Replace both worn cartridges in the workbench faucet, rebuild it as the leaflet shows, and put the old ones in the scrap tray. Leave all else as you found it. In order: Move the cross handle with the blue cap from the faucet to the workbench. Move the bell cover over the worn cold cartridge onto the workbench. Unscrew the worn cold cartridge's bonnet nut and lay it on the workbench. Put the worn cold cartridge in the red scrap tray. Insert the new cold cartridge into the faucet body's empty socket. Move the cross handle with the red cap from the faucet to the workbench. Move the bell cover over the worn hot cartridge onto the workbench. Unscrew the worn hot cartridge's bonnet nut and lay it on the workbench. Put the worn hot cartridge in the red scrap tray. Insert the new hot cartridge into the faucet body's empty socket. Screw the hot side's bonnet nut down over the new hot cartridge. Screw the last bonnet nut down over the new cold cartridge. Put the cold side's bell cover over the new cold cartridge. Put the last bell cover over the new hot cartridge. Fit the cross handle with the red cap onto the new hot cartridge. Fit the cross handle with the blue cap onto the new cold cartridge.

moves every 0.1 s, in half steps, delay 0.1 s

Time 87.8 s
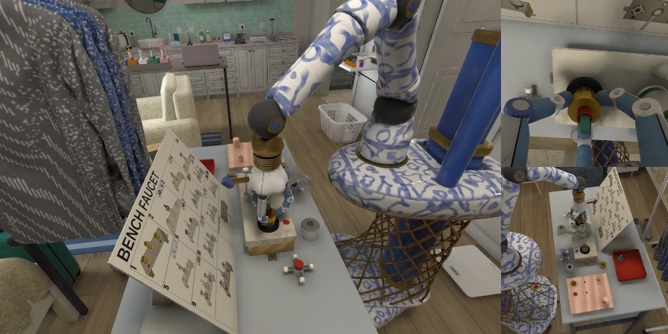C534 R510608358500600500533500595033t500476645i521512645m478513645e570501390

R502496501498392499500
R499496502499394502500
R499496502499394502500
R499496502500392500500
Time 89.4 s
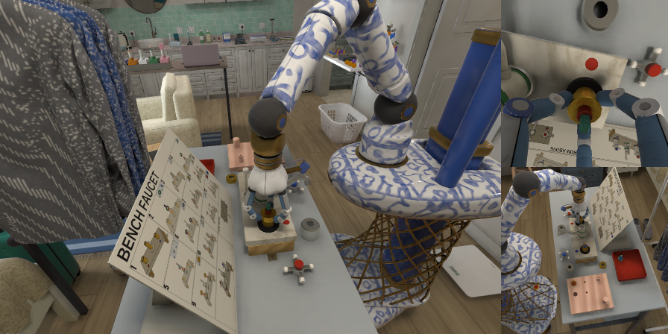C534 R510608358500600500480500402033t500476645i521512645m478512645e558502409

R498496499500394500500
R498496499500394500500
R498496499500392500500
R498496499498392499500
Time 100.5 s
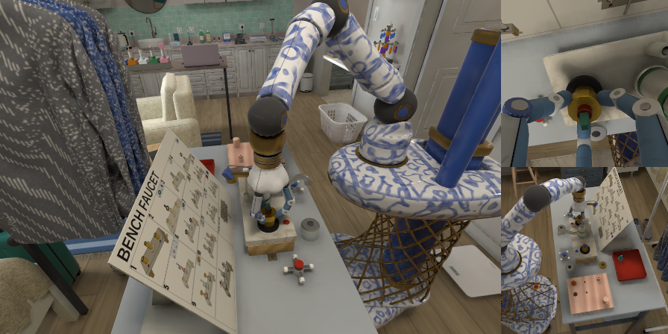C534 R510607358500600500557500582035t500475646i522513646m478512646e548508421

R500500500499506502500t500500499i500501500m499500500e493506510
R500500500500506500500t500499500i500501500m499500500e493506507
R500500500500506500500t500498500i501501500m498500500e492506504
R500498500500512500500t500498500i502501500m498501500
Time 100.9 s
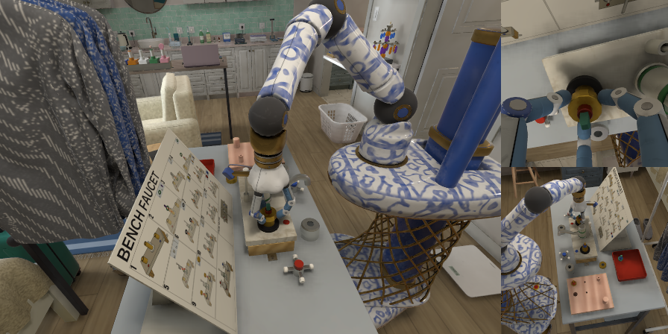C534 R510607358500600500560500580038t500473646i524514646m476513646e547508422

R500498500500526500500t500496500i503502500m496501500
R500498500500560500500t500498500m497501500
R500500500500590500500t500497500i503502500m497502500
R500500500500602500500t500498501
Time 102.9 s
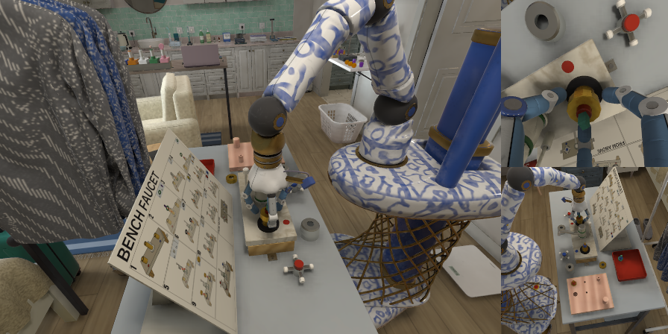C534 R510607358500600500415500447049t500467646i528516646m472516646e564500401

R500500500500604500500
R502500501500604500500
R502500501500604500500
R500500500500604500500
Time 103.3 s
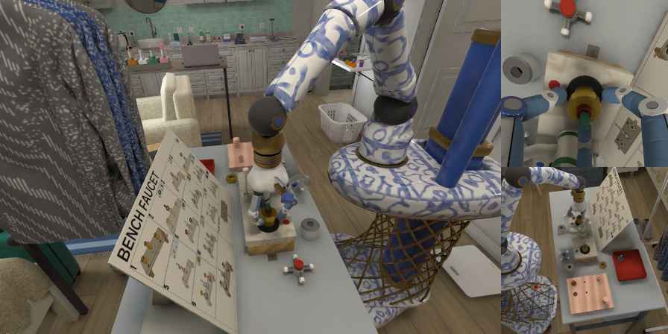C534 R510607358500600500403500523049t500467646i528516646m472516646e567500397

R500500500501604498500
R500500500501604498500
R500500500502604501500
R500500500502604501500
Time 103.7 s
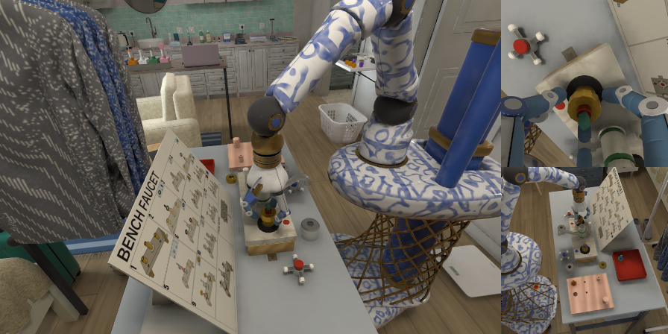C534 R510607358501600500440501580049t500467646i528516646m472516646e569500393

R500500500500604500500
R499500502500604500500
R500500503500604500500
R502500501502604501500
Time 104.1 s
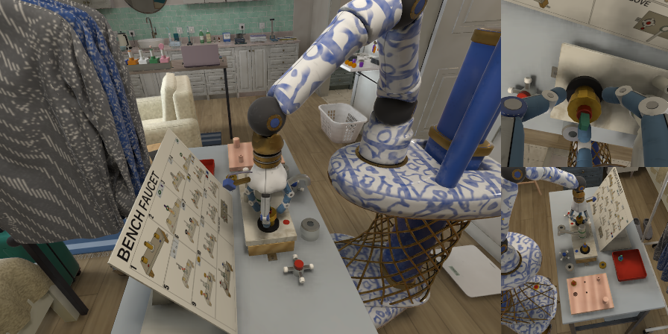C534 R510607358500600500525500597049t500467646i528516646m472516646e572501388

R500500500503604500500
R500500500501604498500e517512468
R500500500500594500500t500503500i497499500m502499500e524516458
R500500500500560500500t500508500i496498500m507496500
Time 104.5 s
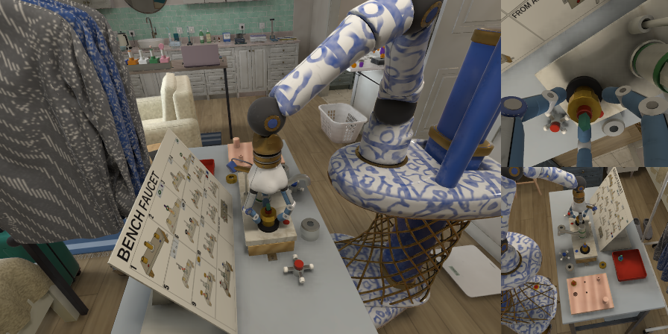C534 R510607358500600500586500551049t500467646i528516646m472516646e575503382

R500500500500524500500t500504500m503498500e511510481
Rt500504500i496498500m504498500
Rt500504500i496498500m499500500
Ri496498500
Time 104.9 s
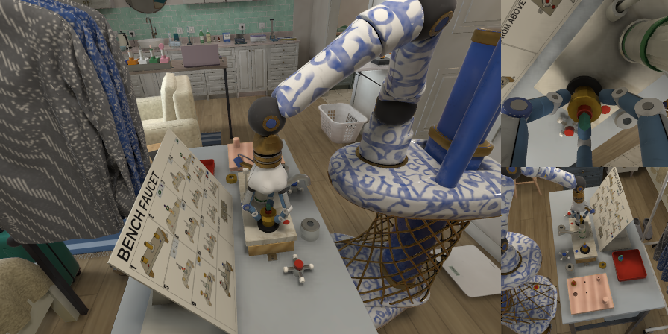C534 R510607358500600500594500534040t500473646i524514646m476514646e578505377

Rt500504498i495497498m506497498
R500498500500490500500t500510496i487492494m515492494
R500498500500450500500t500512495i485490492m517491493
R500498500500412500500m515492494
R500498500500396500500t500512495i485490492m515491493
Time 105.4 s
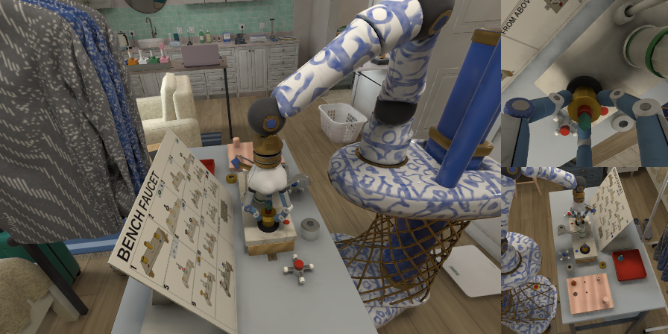C534 R510607358500600500587500549035t500475646i522513646m477513646e578505378

R500498500499394502500t500514494i483489491m518490492
R500498500499394502500t500516493i481488490m520489490
R500498500500392500500t500517492i480487489m521489489
R500498500500392500500
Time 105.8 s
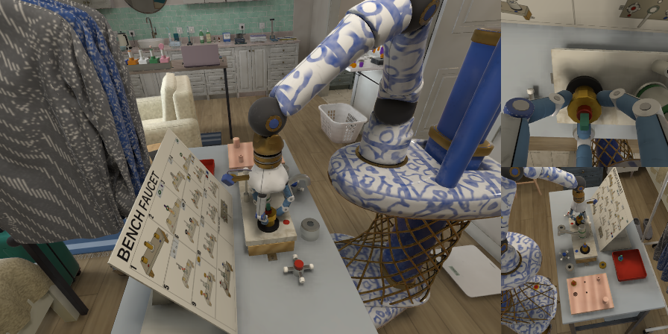C534 R510607358500600500526500597034t500475646i521513646m478512646e575502384

R500498500498394499500
R500496500498394499500
R500496500500392500500
R500498500499394502500
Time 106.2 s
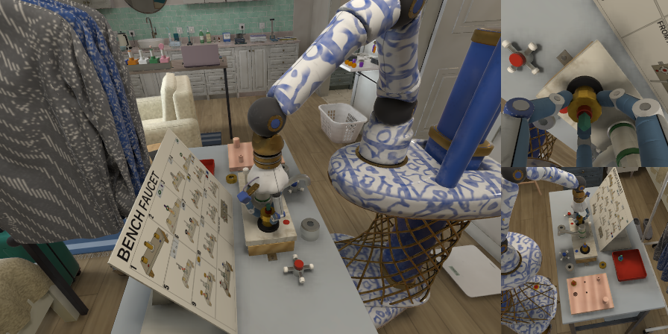C534 R510607358500600500457500590034t500476646i521513646m478512646e571501389

R499496502498394499500
R499496502498394499500
R500498500500394500500
R500496500500394500500i481486489m520489490
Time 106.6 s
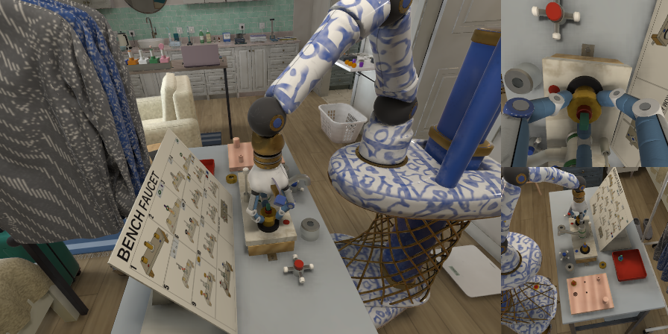C534 R510607358500600500402500521034t500475646i521512646m478512645e568500394

R500496500498394499500
R500496500498394499500
R500496500500394500500
R500496500500394500500
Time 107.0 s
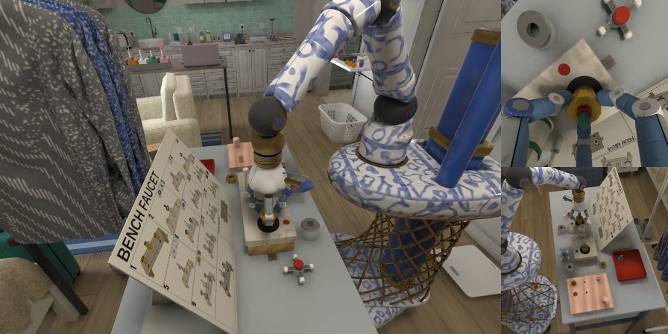C534 R510607358500600500418500443034t500475646i521512646m478512645e565500399

R500496500498394499500
R500496500498394499500
R500496500500392500500
R500496500500394500500e490502515
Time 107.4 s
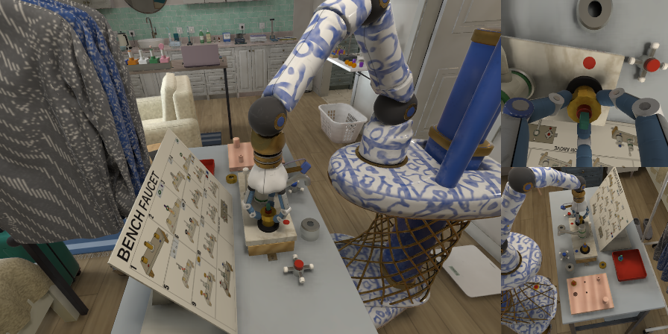C534 R510607358500600500484500401034t500475646i522512646m478512645e562500404

R500496500500394500500
R500496500500394500500
R500496500498394499500
R500496500498394499500
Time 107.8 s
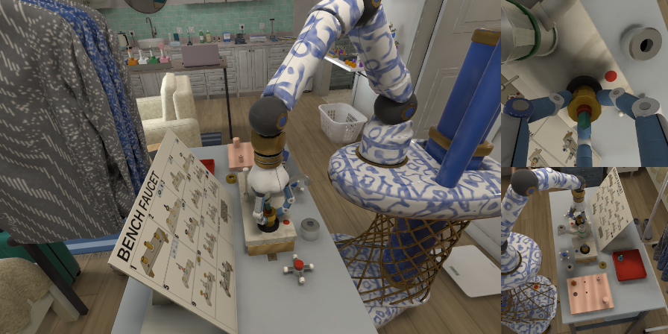C534 R510607358500600500561500420034t500475646i522512646m478512645e559501407

R500496500500394500500
R500496500500394500500
R500496500500392500500
R500496500500392500500
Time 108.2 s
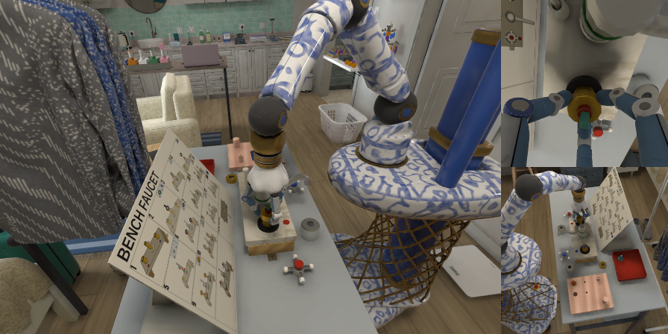C534 R510607358500600500598500479034t500475646i522512646m478512645e555503413

R500496500500394500500
R500496500498394499500
R500496500498404499500e474520533
R500490500499442502500
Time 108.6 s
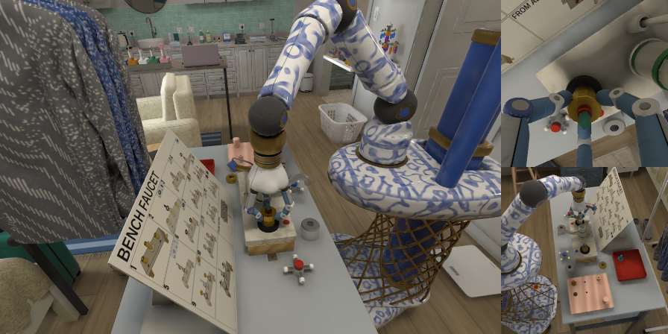C534 R510607358500600500576500564034t500475646i522512646m478512646e551506418

R500488500
R501494498500498500500
hold
hold
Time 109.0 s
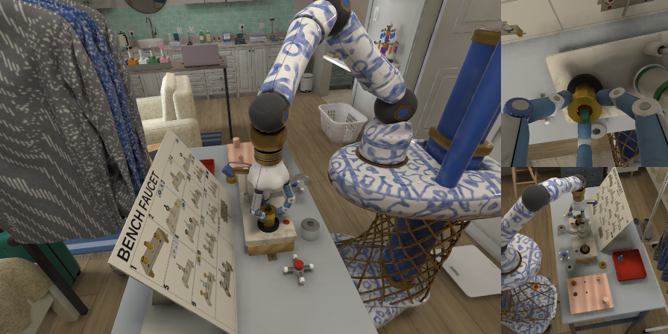C534 R510606358500600500557500582034t500475646i522512646m478513645e549507421

Rm519487490
hold
R500496500
R500486500
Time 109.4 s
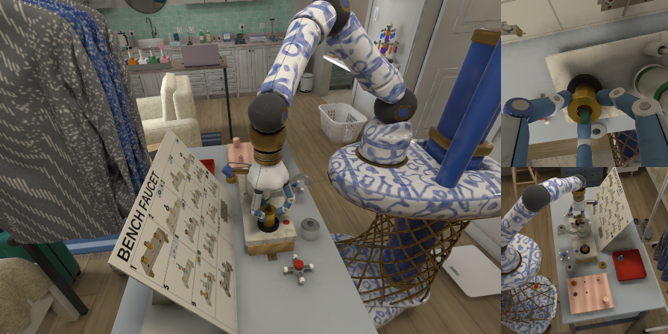C534 R510606358500600500557500582034t500475646i522512646m478512645e549507421

R500474500500504500500e502496511
R502460501500520500500e510490507
R500452500500540500500
R500448500500556500500
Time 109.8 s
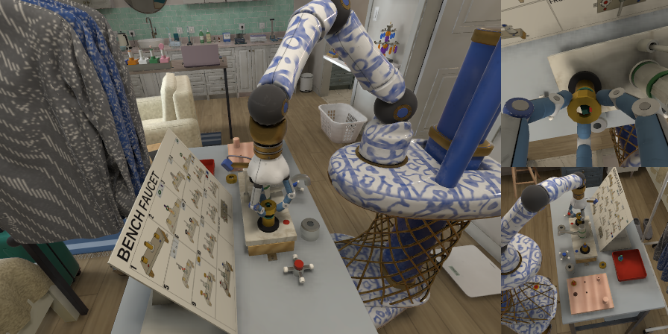C534 R510600358500600500563500578034t500475646i522512646m478512645e551506423

R501454496501566498500
R498476479501574498500
R496500463500580500500
R494516457502582501500
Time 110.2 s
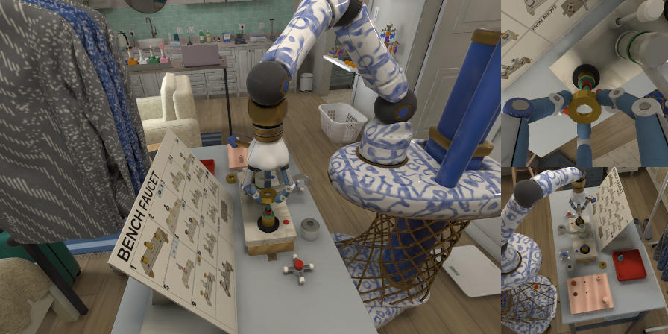C534 R510592356500600500592500539034t500475646i522512646m478512645e555502419

R494526459500584500500
R495532462500588500500
R496534463500590500500
R496534463499592502500
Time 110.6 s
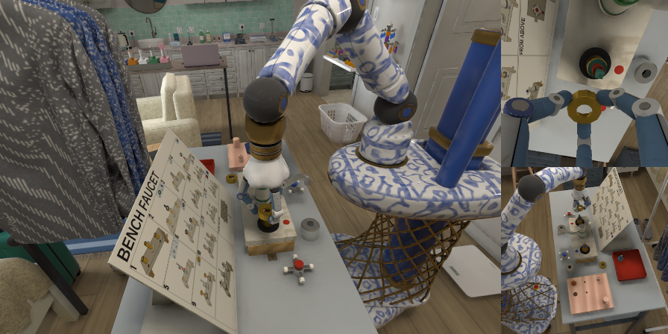C534 R509597347501600500597499476034t500475646i522512646m478512645e553505409

R495536465500592503500
R496538468500590500500
R496538468500590500500
R496540471500588500500
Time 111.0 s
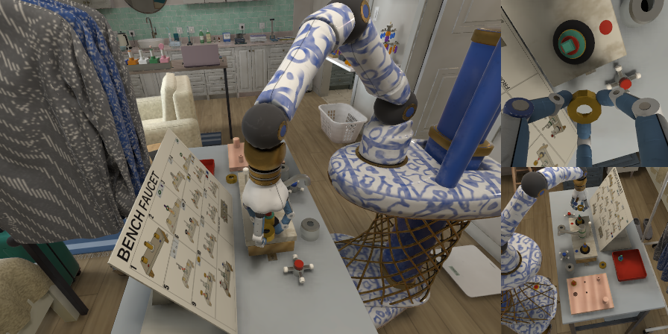C534 R508605339500600500559500420034t500475646i522512646m478512645e553509400

R498540472499586502500
R498542474499584502500
R498544479500580500500
R498546482500576500500t501517493m518488491
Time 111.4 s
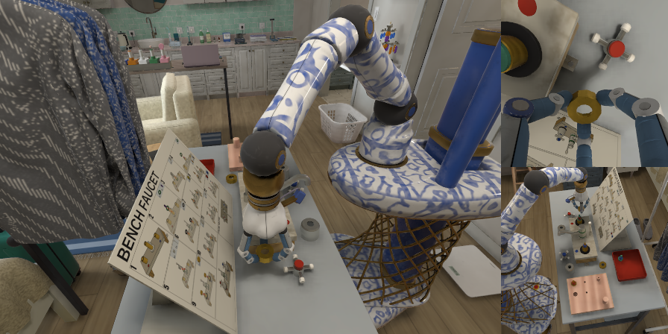C534 R507614333500600500498500400034t500475646i522512646m478512645e552515391

R499546484500572500500
R499544492500562500500
R498540496499548502500
R500530500499526502500
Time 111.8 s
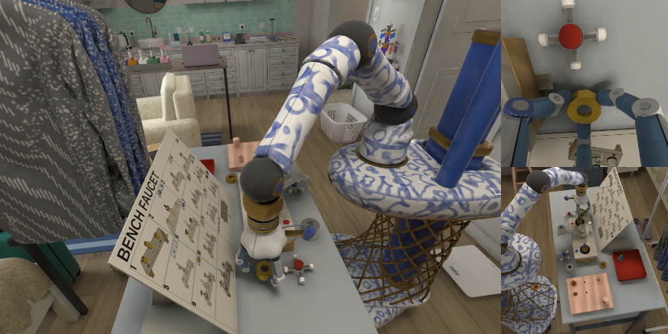C534 R507625330501600500447500415034t500475646i522512646m478512646e552520384

R502518501
R503508500500500500500
hold
R500504500500500500500
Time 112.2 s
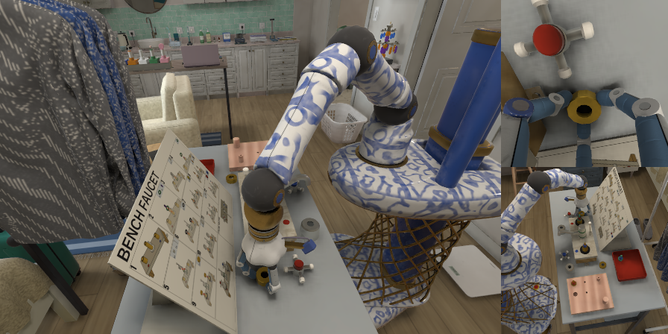C534 R507629330500600500437500422034t500475646i522512646m478512646e552522382

hold
Rt501512495i486490493m513491494
R500502500t500504499i496497499m504497499
Rt500499500i501500500m499500500
Rt500499500i501501500m499501500
R502502501t500498500i502501500m499501500
Rt500498500i502501500m498501500
R500500500t500495500i505502500m496503500
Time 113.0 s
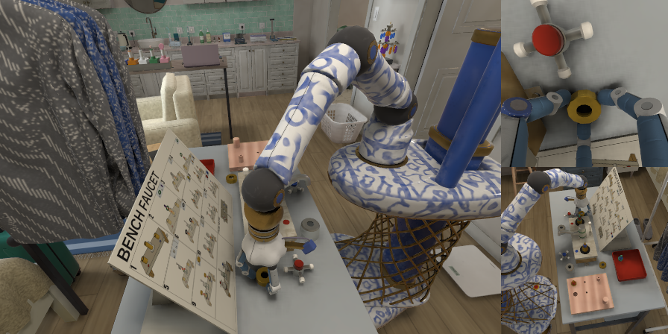C534 R507629330500600500437500422038t500473646i523513646m476513646e552522382

R500492500t500494500i506503500m495504500
R500480500500498500500t500502501i499500501m501500501
R502462501500496500500t500503501
R500444503500492500500t500504501m508496501
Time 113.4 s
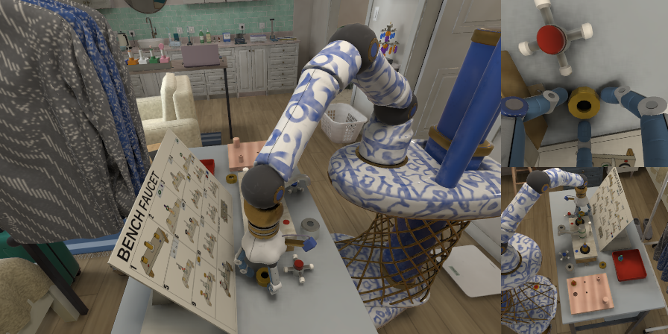C534 R507626330500600500438500422044t500470647i527515646m474515646e552521382

R500424510500490500500t500505500i496498500m504498500
R502410518500490500500t500505500i495498500m504498500
R504406532501490498500t500514494i483490492m516491492
R507410546501488498500t500502500i498499500m502499500
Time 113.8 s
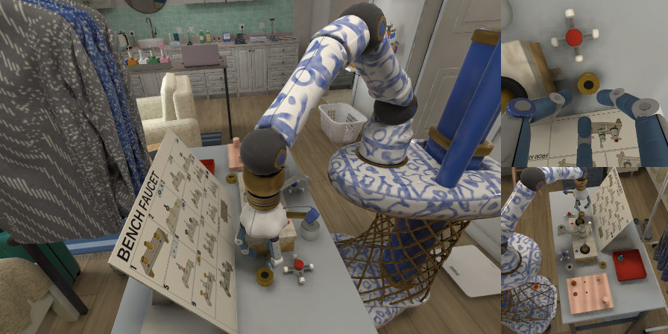C534 R507609333499600500443499418032t500476647i521512647m479512647e556513387

R508422559501488498500
R510436573501490498500
R510460583500490500500
R509488582500488500500i501500500
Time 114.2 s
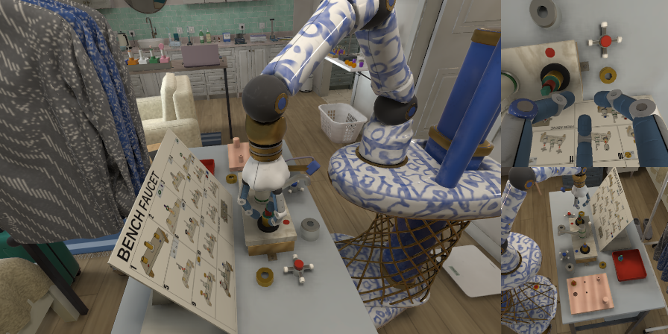C534 R509593346500600499450499413028t500478647i519511646m481511646e563502398

R505520562501488498500
R504542537501490498500
R503548517503492500500
R501544506
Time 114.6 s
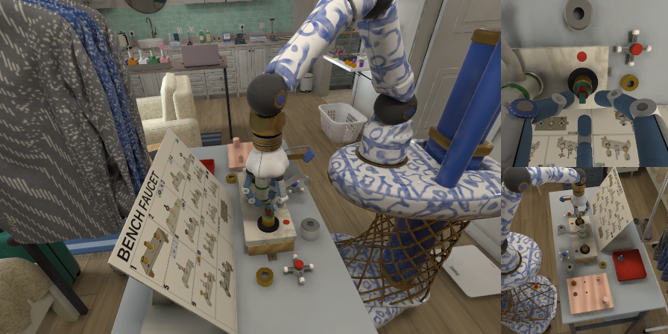C534 R510598358500600499458499409029t500477647i520511646m481511647e566497406

R500532500500498500500
R500520500t500504500i498499500m503498500
R500510500t500510500i493496500m508495500
R500504500t500503499i499500500m502499499
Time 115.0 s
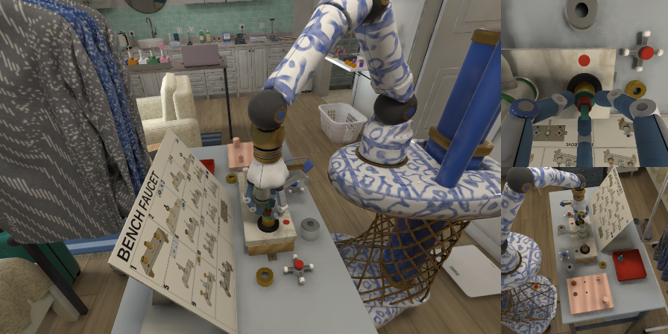C534 R510605358500600500459500409026t500479647i519511646m482510647e563499404

Rt500510495i487493494m513492493
Rt500520489i475486484m525486483
R500500500t500529482i465480472m534480472
Rt500526484i470483476m531482475
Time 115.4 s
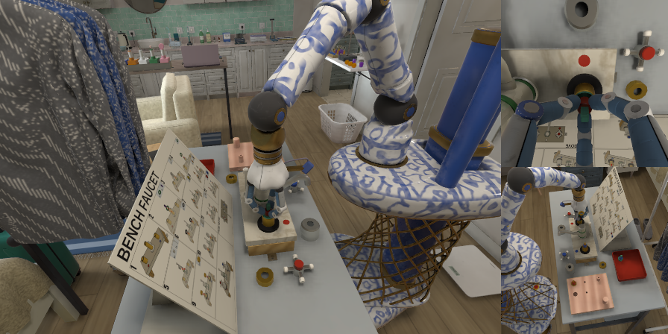C534 R510605358500600500459500409012t500486645i513507644m488507644e563500404

Rt500520488i476486483m525486482
Rt500519489i477487484m524486483
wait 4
R500498500
hold
hold
R500490500
R500482500
R500474500t500521488i475486482m527485480
R500468500t500524485i471484478m530483476
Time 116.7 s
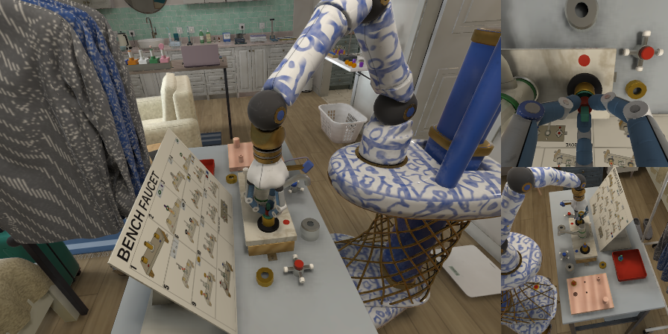C534 R510604358500600500459500409011t500486645i512507645m488506645e563499405

R500456500500498500500t500527483i468482474m532482472
R498450503500496500500t500528481i467481472m533481470
R490440515501494498500t500527481
R479428527
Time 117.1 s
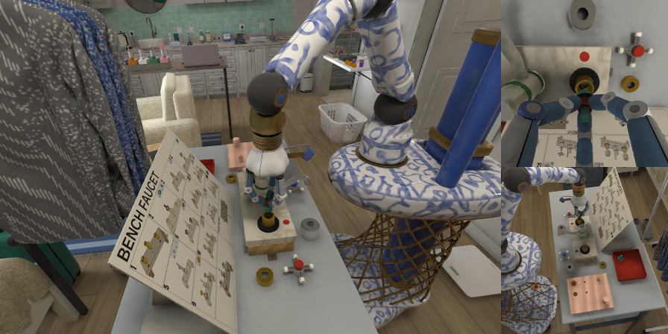C534 R510597358500600500460500408010t500487645i512507645m489506645e566497406

R463426545500496500500
R450434560500494500500
R442450572500494500500
R439464577500494500500
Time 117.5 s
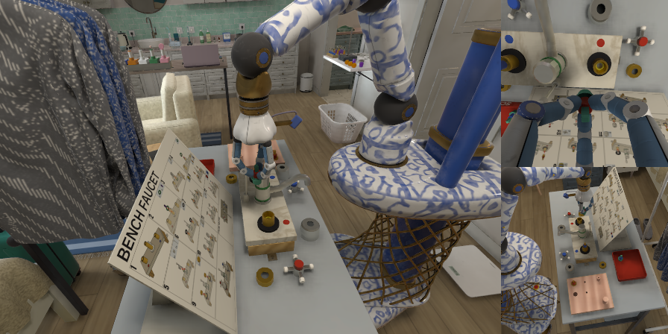C534 R503581366500600500464500407010t500487645i512507644m489506645e568495411

R435476582500494500500
R434486583502494501500
R432496584502494501500
R432504584500494500500
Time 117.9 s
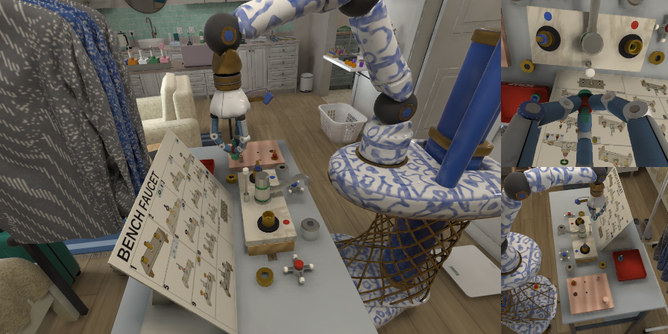C534 R488574385500600500469500405010t500487645i512507644m489507645e562497417

R434514583500492500500
R435520582502492501500
R437530580502494501500
R438540578499494502500
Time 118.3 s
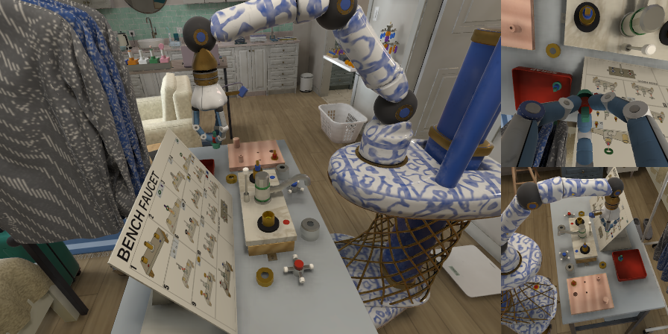C534 R473577404501600500474500403010t500487645i512507644m489507645e552505423

R441550574499494502500
R446558567500494503500
R453572557502494501500
R460582550502496501500
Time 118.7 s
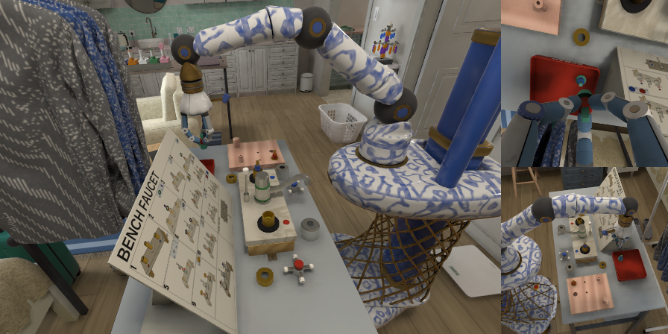C534 R460587420501600499479500402010t500487645i512507644m489507645e541516429

R469588537500496503500
R481588523500494503500
R490568510
R496542502500496500500
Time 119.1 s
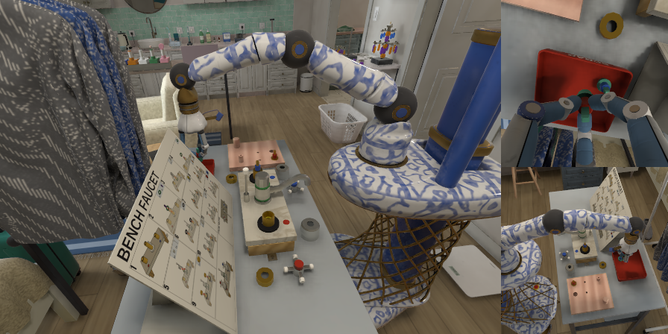C534 R453607429500600500483500401010t500487645i512507644m489507645e533528433

R500520500
hold
hold
hold
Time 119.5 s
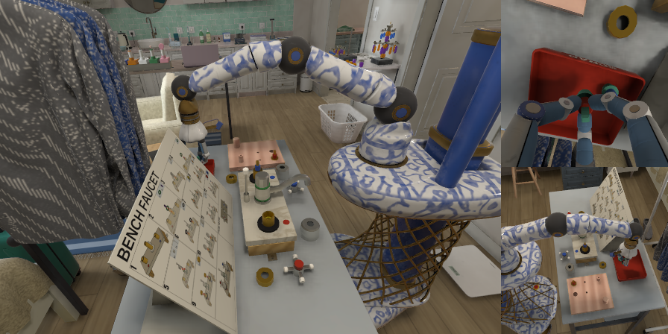C534 R452613429501600500485500401010t500487645i512507644m489507645e532531433

R500506500t500522487i472485479m528483477
R500516500t500518489i475487483m525485481
R500534500t500516491i478489486m522487484
R500548500t500514492i481490488m520488486
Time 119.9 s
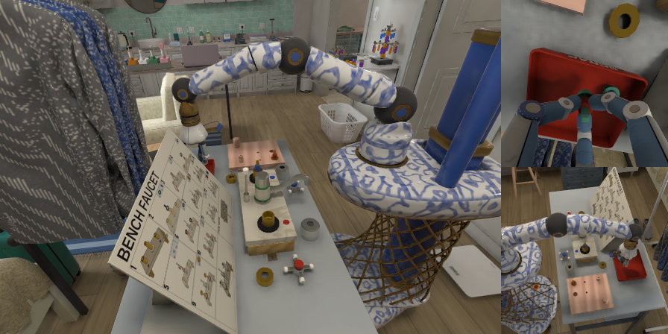C534 R452614429500600500485500401011t500487645i512507645m489506645e531532433

R500542500t500513494i482491490m518489488
R503528500t500512494i483492490m517490489
R502512501i484493491m516491490
R500502500t500512494i485493491
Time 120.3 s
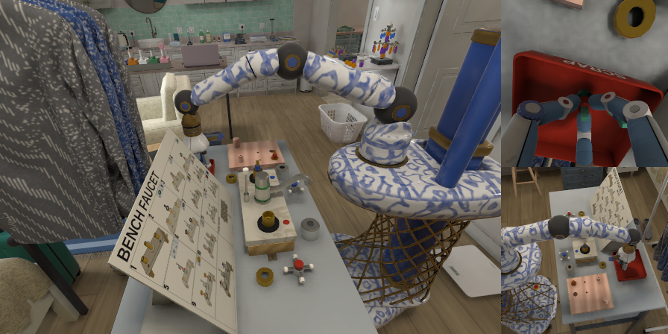C534 R453623429500600500485500401011t500486645i512507645m488506645e530535433

Ri485493492m515491491
Rt500511495
Rt500508496i489495494m511494493
Rt500503499i496498498m504498498
R500500500t500499500i501500500m500501500
Ri501501500m499500500
Rt500498500i501501500m499501500
Rt500498500i502501500m498501500
R500498500
R500490500t500497500i503502500m497502500
